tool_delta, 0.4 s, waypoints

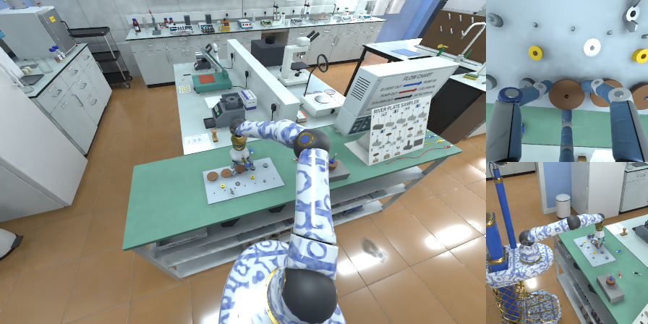R -16 694 592, 1 100 0, -99 1 15, 52, tips 0 -34 146, 29 17 146, -30 17 146. Base. Camera 733, 0 74 67, 100 0 0

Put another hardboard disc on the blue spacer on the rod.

R495459438500500500485t500509498i488493496m512494496 B500500500
